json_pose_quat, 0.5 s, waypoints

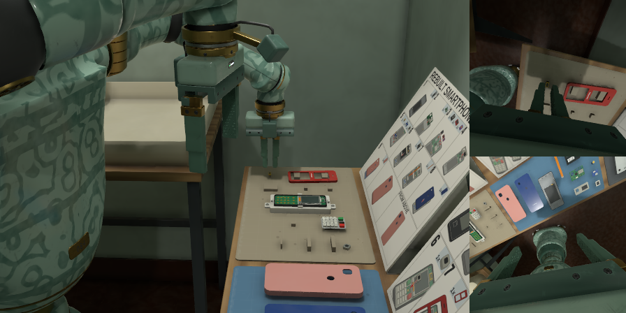R 432 -57 309, 0 0 -100, 0 -100 0, 110. L 353 505 39, 0 0 -100, 97 23 0, 13. Base. Camera 674 -682 575, -30 87 -39, 95 32 -2
{"right": {"position": [0.432, -0.057, 0.309], "rotation": [0.000, 1.000, 0.000, -0.001], "gripper": 0.110}, "left": {"position": [0.353, 0.505, 0.039], "rotation": [0.000, -0.620, -0.785, -0.002], "gripper": 0.013}, "base": [0.000, 0.000, 0.000]}

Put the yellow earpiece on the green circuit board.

{"right": {"position": [0.432, -0.058, 0.309]}, "left": {"position": [0.353, 0.504, 0.019], "rotation": [0.001, -0.620, -0.784, 0.002]}}
